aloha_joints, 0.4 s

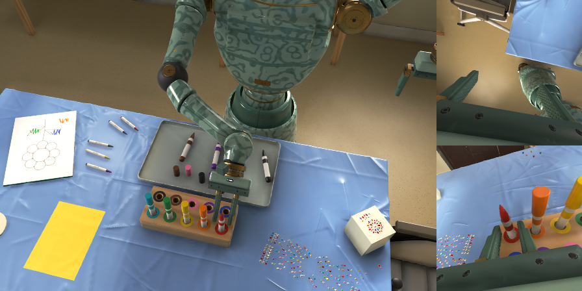R joints 83 7 -87 67 35 -73 100, 737 -17 88, 85 -1 -53, -1 -100 0, 30. L joints 26 135 -13 116 159 -91 37, 363 440 304, 0 0 -100, 0 -100 0, 110. Torso joints 228. Base. Camera 1195 73 1046, -58 -13 -80, -23 97 1
[0.461, 2.351, -0.225, 2.023, 2.773, -1.594, 0.647, 1.00, 1.455, 0.119, -1.512, 1.169, 0.608, -1.281, 1.752, 0.28, 0.228, 0.000, 0.000, 0.000]

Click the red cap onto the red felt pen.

[0.462, 2.351, -0.225, 2.024, 2.773, -1.594, 0.647, 1.00, 1.447, 0.161, -1.475, 1.269, 0.720, -1.382, 1.733, 0.28, 0.228, 0.000, 0.000, 0.000]
